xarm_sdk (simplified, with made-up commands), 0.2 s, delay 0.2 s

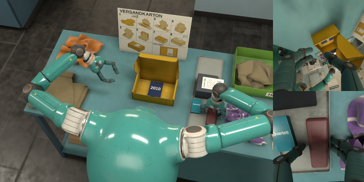R 368 -330 819, 0 1 -100, -5 -100 -1, 67, tips 0 -43 145, 12 40 147, -12 40 146. L 411 212 969, 0 -71 -70, 86 -36 36, 29, tips 0 24 145, 12 -23 146, -12 -23 146. Base. Camera -466 -176 2287, 52 16 -84, 22 -97 -5
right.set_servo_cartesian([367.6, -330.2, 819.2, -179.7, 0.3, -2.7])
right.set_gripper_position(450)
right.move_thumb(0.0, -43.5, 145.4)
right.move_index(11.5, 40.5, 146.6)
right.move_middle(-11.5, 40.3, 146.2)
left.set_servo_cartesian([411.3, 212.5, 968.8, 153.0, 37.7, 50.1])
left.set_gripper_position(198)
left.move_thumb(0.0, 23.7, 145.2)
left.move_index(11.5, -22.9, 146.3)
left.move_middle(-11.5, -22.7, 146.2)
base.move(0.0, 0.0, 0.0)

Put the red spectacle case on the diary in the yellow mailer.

right.set_servo_cartesian([366.5, -329.9, 816.1, -179.7, 0.3, -2.7])
right.set_gripper_position(445)
right.move_thumb(0.0, -40.9, 145.6)
right.move_index(11.5, 39.6, 146.6)
right.move_middle(-11.5, 40.2, 146.5)
left.set_servo_cartesian([411.0, 212.6, 968.2, 153.1, 37.8, 50.2])
left.move_thumb(0.0, 23.3, 145.1)
left.move_index(11.5, -22.2, 146.2)
left.move_middle(-11.5, -22.1, 146.1)
base.move(0.1, 0.0, 0.0)
